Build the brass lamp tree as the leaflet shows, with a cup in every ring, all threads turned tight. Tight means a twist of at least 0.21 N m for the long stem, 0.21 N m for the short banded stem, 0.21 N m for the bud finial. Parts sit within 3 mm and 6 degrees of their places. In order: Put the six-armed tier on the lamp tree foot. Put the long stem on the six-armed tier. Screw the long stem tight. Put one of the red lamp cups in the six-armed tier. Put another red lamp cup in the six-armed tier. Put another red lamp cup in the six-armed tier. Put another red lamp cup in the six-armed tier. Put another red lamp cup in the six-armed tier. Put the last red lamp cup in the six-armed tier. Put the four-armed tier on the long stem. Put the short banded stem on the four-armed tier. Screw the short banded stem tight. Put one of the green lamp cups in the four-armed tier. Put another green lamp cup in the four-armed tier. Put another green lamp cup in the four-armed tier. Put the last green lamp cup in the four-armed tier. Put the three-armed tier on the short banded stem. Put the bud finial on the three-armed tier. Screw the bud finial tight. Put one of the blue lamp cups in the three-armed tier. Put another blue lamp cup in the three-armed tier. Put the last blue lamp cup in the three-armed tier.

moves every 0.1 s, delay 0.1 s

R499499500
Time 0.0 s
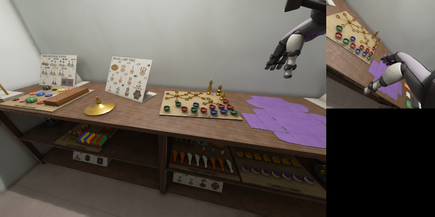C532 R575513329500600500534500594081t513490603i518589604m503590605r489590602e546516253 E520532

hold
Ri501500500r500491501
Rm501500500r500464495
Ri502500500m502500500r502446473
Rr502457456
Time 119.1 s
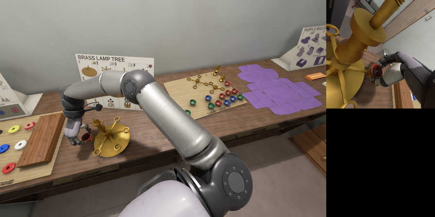C554 R412615298500600500475500403033t513515605i520560605m505561606r491536547e483548306 E469554

hold
Rt499509499i499496499m500495499
R501498500t500503500i500499500m500498500
R501493500t500499500i500501500m500501500
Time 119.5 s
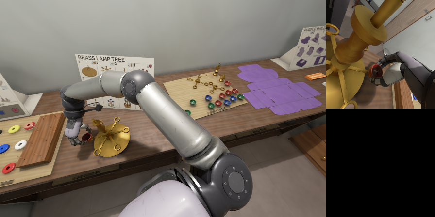C554 R412615298500600500475500403034t513514605i520560605m505561606r491536547e483548306 E469554

R501485499t501498500i500502500m500502500
R501470499t500497500i500503500m500504500
R501455500t500496500i500504500m500504500
R504442501t500495500i500508500m500508500r500499504
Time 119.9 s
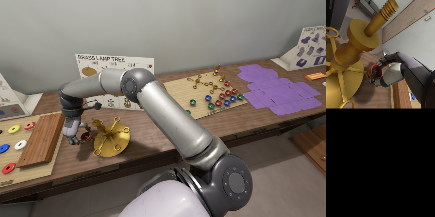C554 R412611298500600500476500403038t513512605i520563605m505563606r491536547e483546306 E469554

R508435503t500497500m500507499r500498505
R516434507m500504499r500498506
R524437511500501500500r500499504
R535447517r500499504
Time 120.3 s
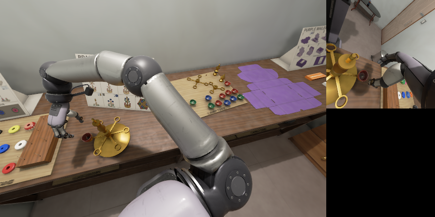C554 R414591299500600500475500403050t513508605i520570605m505571605r491534552e488537304 E469554

R545458522500502500500
R554474527
R559489529500502499500
R561502530499502499500
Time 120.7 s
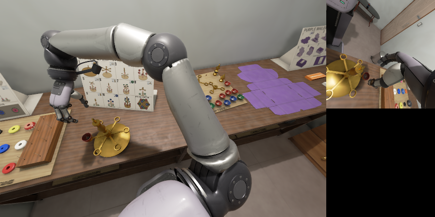C554 R428575307499600501473500404050t512508605i520570605m505571605r491533555e501527306 E469554

R561511530
R560515530500502500500
R560517530500502500500
R560517529500502499500
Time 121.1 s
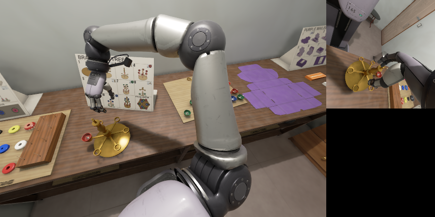C554 R449578317500600500471500404050t512508605i520570605m505571605r491533555e519525312 E469554

R560518529500502499500
R560518528500502499500e544507502
R561518527500502499500
R561517526500502499500
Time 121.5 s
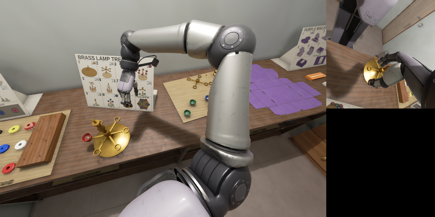C554 R469584328499600500469500405050t512508605i520570605m505571605r491533555e536527314 E469554

R562517525
R562517523500502499500
R563518522
R563518520501502500500
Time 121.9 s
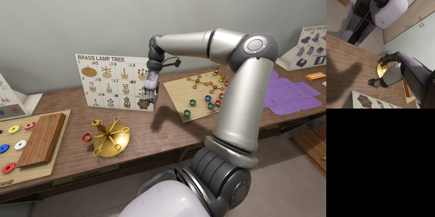C554 R490590337500600500466500406050t512508605i520570605m505571605r491533555e550532314 E469554

R564518519501502500500
R564517517
R565517516500502499500
R565517515500502499500
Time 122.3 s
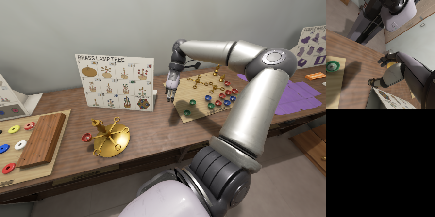C554 R512596344499600500464500407050t513508605i520570605m505571605r491533555e564539312 E469554

R565517514500502499500
R565517513500502499500
R566517513500502499500
R566517513500502499500
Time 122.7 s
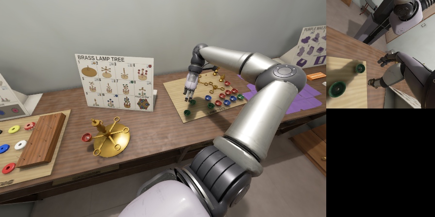C554 R535602350499600500462500408050t513508605i520570605m505571605r491533555e574546308 E469554

R566517513500502499500
R566518513500502499500
R566518514501502499500
R565520514501502498500
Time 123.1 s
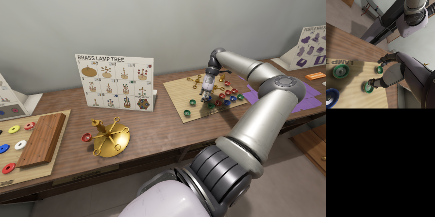C554 R557609354499600499460499408050t513508605i520570605m505571605r491533555e578553306 E469554

R563521513501502498500
R552523510
R538523508501501499500
R521516505501501499500
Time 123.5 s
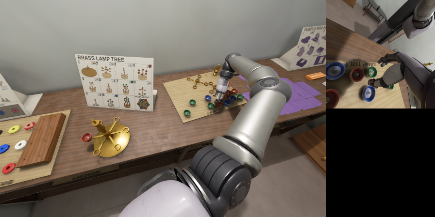C554 R578617358499600499457499410050t513508605i520570605m505571605r491533555e575557311 E469554

R509508503
hold
hold
hold
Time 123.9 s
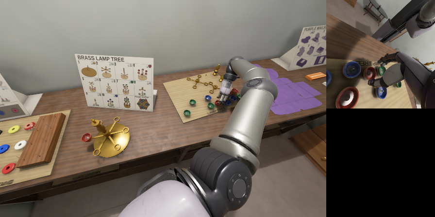C554 R584621360500600500457500410050t513508605i520570605m505571605r491533555e572560314 E469554

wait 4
R498499499
hold
hold
hold
R499501498500495500500
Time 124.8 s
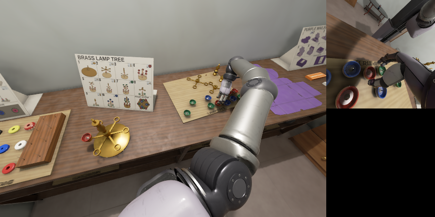C554 R584621360500600500457500410050t513508605i520570605m505571605r491533555e572560314 E469554

R499505498500490500500t500503500i500496500m500496500
R499512498500489500500t500504500i500495500m500495500
R499518499500491500500i500495500m500495500
R499518499t500504500i500495500m500495500
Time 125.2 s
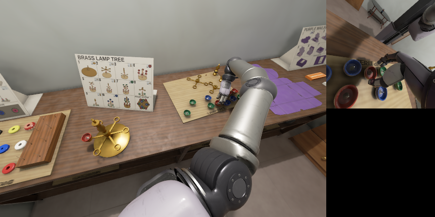C554 R584623360500600500464500407045t513510605i520567605m505568605r491533555e572560314 E469554

R499515499t500504500i500495500m500495500
R499509499t500504500i500495500m500495500
Rt500504500i500495500m500495500
Rt500501500i500499500m501500500
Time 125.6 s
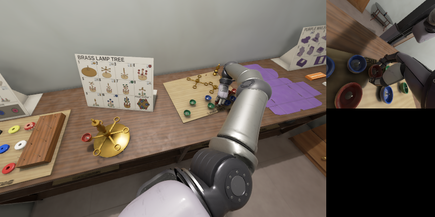C554 R584628360500600500468500405036t513513605i520562605m505562605r491533555e570563316 E469554

Rt500506499i499498499m500499499
Rt501510498i499497499m500497498r500500498
Rt501513498i499495499m500494498
Rr500500497
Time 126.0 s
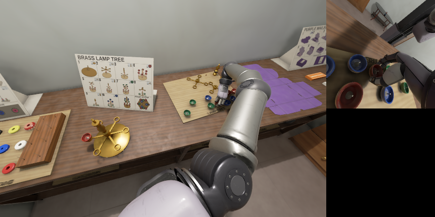C554 R584629360500600500468500405034t513515605i520561605m505562605r491533554e570563316 E469554

R499498499i499494499m500494499
R499493499r500500498
R498485499r500500498
R493471498
R485461497r500500498
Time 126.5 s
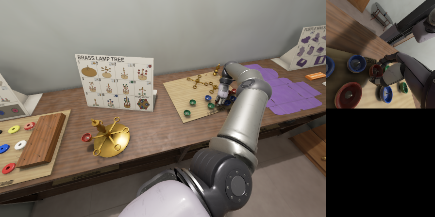C554 R583627360500600500468500405033t513515605i520561605m505561605r491533551e570562315 E469554

R468460496500501500500
R452466494t500512498r500501498e510483487
R440475493500502500500
R434483492500502500500
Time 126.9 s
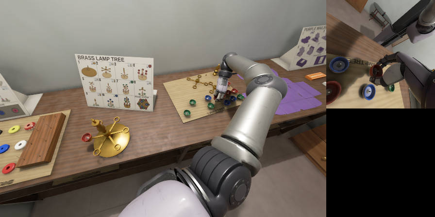C554 R574615359500600500468500405033t513515605i520561605m505561605r491534549e574555311 E469554

R432489492500502500500i500494499r500501499
R430493492499502500500
R430495493499502501500
R429497493500503501500
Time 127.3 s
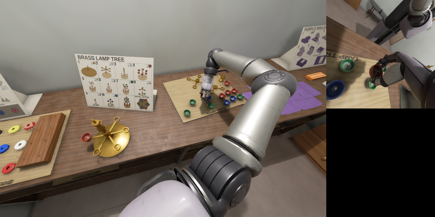C554 R552610357501600501466501406033t513515605i520560605m505561605r491535548e573550310 E469554

R429497493500503501500r500501499
R429498492
R430498490500502501500
R429498489500502501500
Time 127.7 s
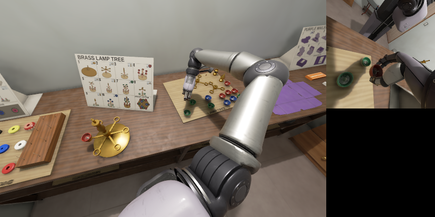C554 R529609355501600500463500407033t512515605i521560605m505561605r491536547e565545314 E469554

R430498487500503501500
R430498486
R431498484500502501500
R431498483500502501500
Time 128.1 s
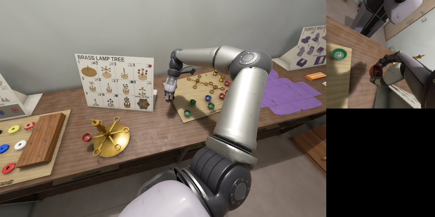C554 R506608351501600500461500408033t512515605i521560605m505561605r491536547e553541318 E469554

R431498481500503501500
R431498479
R432498477500502501500
R432498476500502501500
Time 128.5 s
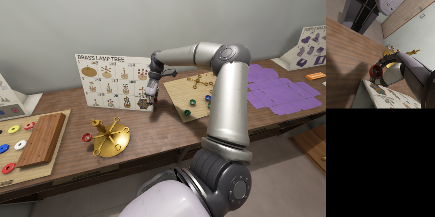C554 R483607345501600500459500409033t512515605i521560605m505561605r491536547e540538321 E469554

R433498475500502501500
R433498473500502501500
R434498473500502501500
R435498472500503501500
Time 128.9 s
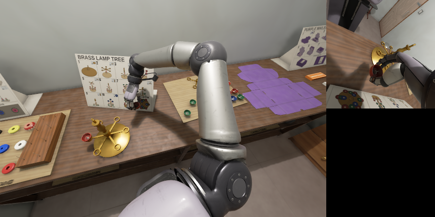C554 R460607337501600500457500410033t512515605i521560605m505561605r491536547e525537321 E469554

R435498473
R435499472500502501500
R435500473500502501500t502512498m500494498
R437503473500502500500
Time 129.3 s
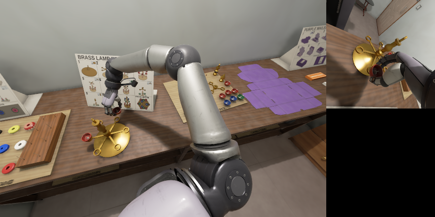C554 R439606328500600500454500411033t512515605i521560605m505561605r491536547e509539318 E469554

R447509477500502500500
R460513482
R477511490
hold
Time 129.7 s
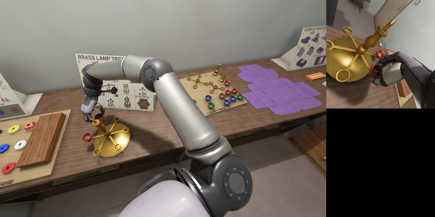C554 R420609320501600500453500412033t514515605i521560605m505561605r491536547e493546314 E469554

hold
hold
hold
hold
hold
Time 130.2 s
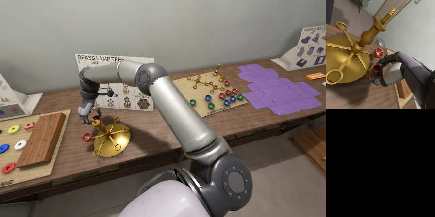C554 R417610319500600500452500412033t514515605i521560605m505561605r491536547e491547313 E469554

R501500499
hold
R501499500
R501499500
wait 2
Rt500512498
R500502498
R499506497
R499509497
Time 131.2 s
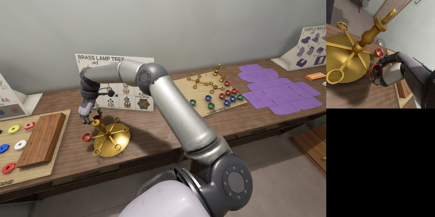C554 R418611319500600500452500412033t513515605i521560605m505561605r491536547e491547313 E469554

R499510498
R500509499
R500507499
R500504499
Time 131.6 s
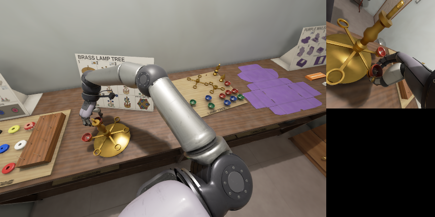C554 R417614319500600500452500412033t513515605i521560605m505561605r491536547e491549313 E469554

hold
hold
hold
Rt500509498i499496499m500496499
R500498499t500503500i500499500m500499500
